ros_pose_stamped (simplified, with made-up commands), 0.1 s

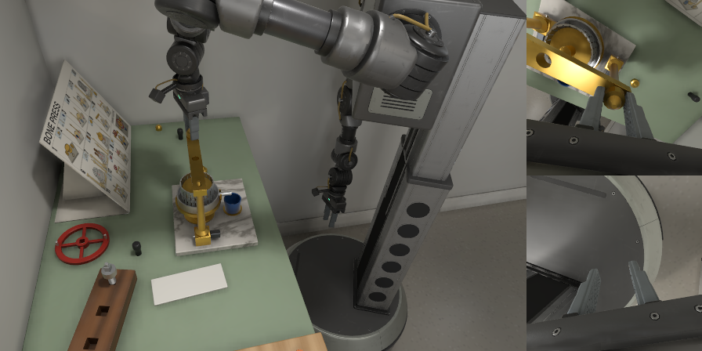R 83 -172 397, 3 24 -97, 47 -86 -19, 40. L 517 156 985, 0 0 -100, 63 -78 0, 27. Base. Camera 219 936 1572, 10 -74 -66, -98 -18 6
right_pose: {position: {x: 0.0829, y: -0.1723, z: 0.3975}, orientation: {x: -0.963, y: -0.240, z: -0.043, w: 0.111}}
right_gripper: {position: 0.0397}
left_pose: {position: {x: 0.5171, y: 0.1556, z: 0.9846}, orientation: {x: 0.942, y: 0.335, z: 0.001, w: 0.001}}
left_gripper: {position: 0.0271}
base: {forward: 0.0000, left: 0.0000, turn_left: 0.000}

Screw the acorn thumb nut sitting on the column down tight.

right_pose: {position: {x: 0.0827, y: -0.1726, z: 0.3973}, orientation: {x: -0.963, y: -0.240, z: -0.043, w: 0.111}}
left_pose: {position: {x: 0.5172, y: 0.1541, z: 0.9845}, orientation: {x: 0.959, y: 0.283, z: 0.001, w: 0.000}}
left_gripper: {position: 0.0000}
